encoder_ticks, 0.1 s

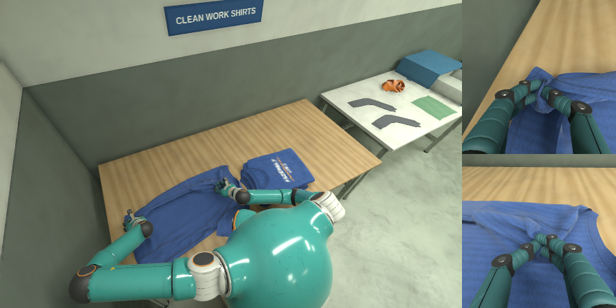R joints 37 26 -54 116 -9 -78 149, 478 -25 37, 79 16 -59, 20 -98 0, 0, tips 0 -6 146, 12 2 147, -12 6 147. L joints 63 86 -89 114 -164 53 6, 494 452 28, 66 29 -70, 25 -96 -16, 1, tips 0 12 146, 12 -4 148, -12 -10 145. Torso joints 476. Base. Camera -116 265 1099, 55 -34 -76, -48 -88 4
2468,2339,1438,3371,1948,1158,3748,0,0,-6,146,12,2,147,-12,6,147,2760,3024,1036,3341,187,2646,2112,1,0,12,146,12,-4,148,-12,-10,145,476,0,0,2048

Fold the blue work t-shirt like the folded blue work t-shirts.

2469,2339,1438,3371,1948,1158,3749,0,0,23,127,12,-21,134,-12,-18,134,2761,3018,1037,3331,190,2643,2108,0,0,14,144,12,-11,146,-12,-17,145,476,0,0,2048
